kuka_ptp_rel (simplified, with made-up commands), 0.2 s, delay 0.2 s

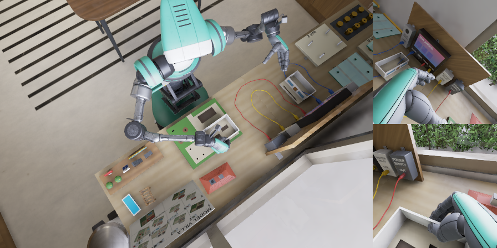R joints 94 49 -75 102 81 -50 62, 594 -37 80, -14 62 -77, 99 12 -9, 0, tips 15 37 124, 20 51 125, 4 52 125, -13 51 123, -27 50 108. L joints 47 64 30 130 81 -101 109, 446 313 336, 55 -72 -43, -67 -68 29, 96, tips 15 12 123, 21 -106 124, 4 -106 125, -13 -107 122, -28 -104 102. Torso joints 142. Base. Camera 640 -355 1261, -21 15 -97, 57 82 1

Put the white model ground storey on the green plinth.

R: PTP_REL {A1 -0.35, A2 -0.07, A3 -0.10, A4 -0.22, A5 -0.17, A6 0.33, A7 -0.22}
